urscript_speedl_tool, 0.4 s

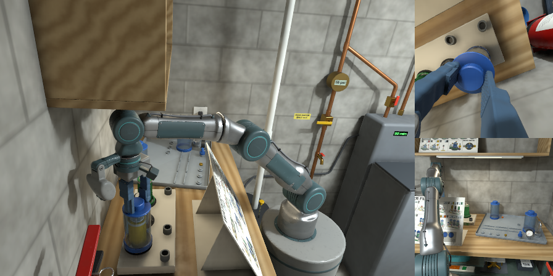R -179 527 637, 0 100 0, -57 0 -82, 41. Base. Camera 720, 3 42 91, 100 -7 0

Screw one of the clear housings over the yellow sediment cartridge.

speedl(in_tool([0.001, 0.000, 0.001, 0.01, 0.01, -0.05]), a=5)
rq_move(106)
set_base([0.000, 0.000, 0.000])
